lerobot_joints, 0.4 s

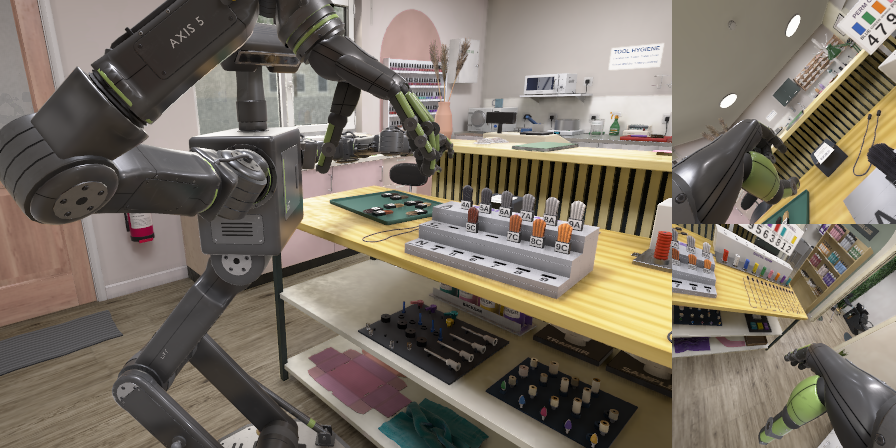R joints 54 109 -7 113 111 -92 20, 289 -423 351, 0 0 -100, 100 0 0, 96, tips 15 -12 123, 21 106 124, 4 106 125, -13 107 122, -28 104 102. L joints 79 67 -72 132 9 -107 74, 488 382 239, 45 53 -72, -63 -38 -68, 25, tips 15 -19 124, 15 -75 125, 6 -44 74, -10 -40 66, -21 -39 59. Torso joints 388. Base. Camera 297 -912 421, -10 95 -28, 99 10 -2
{"right_j1.pos": 53.6, "right_j2.pos": 108.7, "right_j3.pos": -6.6, "right_j4.pos": 113.3, "right_j5.pos": 110.8, "right_j6.pos": -92.5, "right_j7.pos": 20.0, "right_grip.pos": 100, "right_thumb_x.pos": 14.9, "right_thumb_y.pos": -12.0, "right_thumb_z.pos": 123.1, "right_index_x.pos": 21.1, "right_index_y.pos": 105.6, "right_index_z.pos": 124.2, "right_middle_x.pos": 3.9, "right_middle_y.pos": 106.3, "right_middle_z.pos": 125.3, "right_ring_x.pos": -12.5, "right_ring_y.pos": 106.7, "right_ring_z.pos": 121.6, "right_little_x.pos": -28.2, "right_little_y.pos": 104.4, "right_little_z.pos": 102.2, "left_j1.pos": 79.3, "left_j2.pos": 66.7, "left_j3.pos": -72.4, "left_j4.pos": 131.6, "left_j5.pos": 9.2, "left_j6.pos": -106.8, "left_j7.pos": 74.3, "left_grip.pos": 26, "left_thumb_x.pos": 15.0, "left_thumb_y.pos": -19.3, "left_thumb_z.pos": 124.4, "left_index_x.pos": 15.3, "left_index_y.pos": -74.7, "left_index_z.pos": 125.5, "left_middle_x.pos": 6.0, "left_middle_y.pos": -43.5, "left_middle_z.pos": 73.9, "left_ring_x.pos": -9.7, "left_ring_y.pos": -40.3, "left_ring_z.pos": 66.1, "left_little_x.pos": -21.2, "left_little_y.pos": -39.3, "left_little_z.pos": 59.3, "t1.pos": 388.4, "forward.pos": 0.0, "left.pos": 0.0, "turn_left.pos": 0.0}

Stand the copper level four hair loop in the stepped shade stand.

{"right_j1.pos": 55.2, "right_j2.pos": 108.6, "right_j3.pos": -8.4, "right_j4.pos": 114.0, "right_j5.pos": 110.5, "right_j6.pos": -92.2, "right_j7.pos": 20.1, "right_grip.pos": 100, "right_thumb_x.pos": 14.9, "right_thumb_y.pos": -12.0, "right_thumb_z.pos": 123.1, "right_index_x.pos": 21.1, "right_index_y.pos": 105.6, "right_index_z.pos": 124.3, "right_middle_x.pos": 3.9, "right_middle_y.pos": 106.3, "right_middle_z.pos": 125.3, "right_ring_x.pos": -12.6, "right_ring_y.pos": 106.7, "right_ring_z.pos": 121.6, "right_little_x.pos": -28.2, "right_little_y.pos": 104.3, "right_little_z.pos": 102.2, "left_j1.pos": 73.4, "left_j2.pos": 82.0, "left_j3.pos": -66.5, "left_j4.pos": 133.8, "left_j5.pos": 14.6, "left_j6.pos": -103.9, "left_j7.pos": 88.6, "left_grip.pos": 26, "left_thumb_x.pos": 15.1, "left_thumb_y.pos": -19.1, "left_thumb_z.pos": 124.4, "left_index_x.pos": 15.2, "left_index_y.pos": -74.6, "left_index_z.pos": 125.5, "left_middle_x.pos": 5.9, "left_middle_y.pos": -43.8, "left_middle_z.pos": 73.4, "left_ring_x.pos": -9.7, "left_ring_y.pos": -40.5, "left_ring_z.pos": 65.6, "left_little_x.pos": -20.8, "left_little_y.pos": -39.5, "left_little_z.pos": 58.9, "t1.pos": 392.6, "forward.pos": 0.0, "left.pos": 0.0, "turn_left.pos": 0.0}
